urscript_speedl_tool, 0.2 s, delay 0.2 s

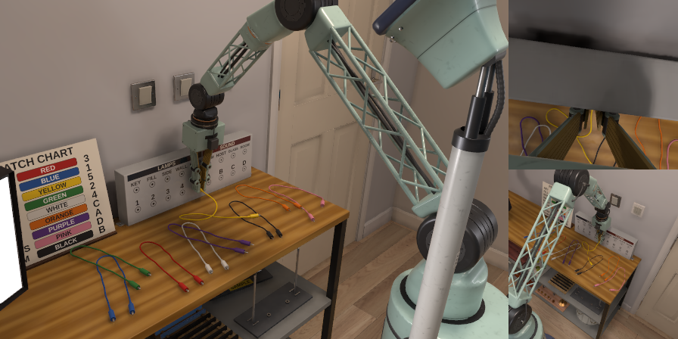R -165 783 1518, -9 99 9, 71 0 71, 12. Camera 849, 2 43 90, 100 -4 0

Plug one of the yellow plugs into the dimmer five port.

speedl(in_tool([-0.004, -0.001, -0.001, 0.00, -0.02, 0.00]), a=5)
rq_move(216)
